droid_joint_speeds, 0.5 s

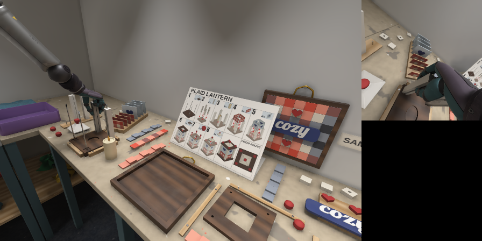R joints -53 48 -31 110 -17 -7 51, 528 211 134, 3 0 -100, 100 8 3, 18, tips 15 30 125, 24 63 126, 6 64 125, -10 43 56, -22 42 51. Torso joints 776. Base. Camera 239 -646 466, 67 62 -41, 69 -72 4

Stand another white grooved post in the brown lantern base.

[0.00, 0.03, 0.01, -0.02, 0.01, 0.00, 0.00, 0.96, 0.000, 0.000, 0.000, 0.000, 0.000, 0.000, 0.000, 0.000, 0.000, 0.000, 0.000, 0.000, 0.000, 0.000, 0.000, 0.000, 0.000, 0.000, 0.000]
